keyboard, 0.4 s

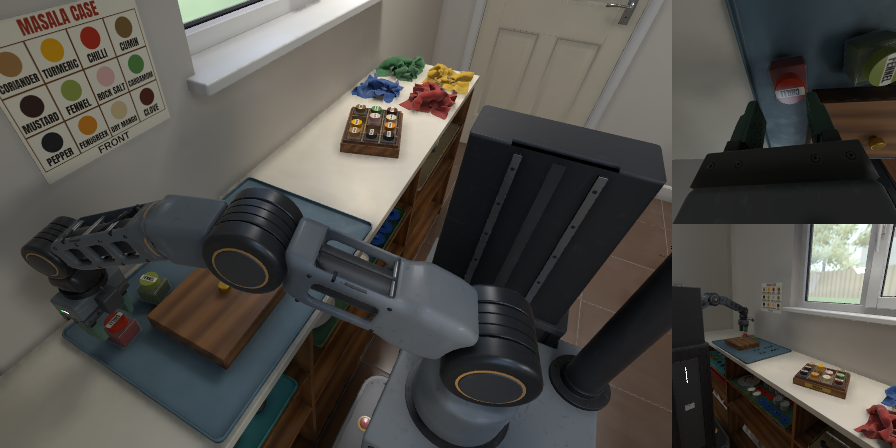R -401 616 390, 0 100 0, 36 0 93, 51. Base. Camera 703, 1 69 72, 100 -2 0

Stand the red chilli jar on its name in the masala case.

-
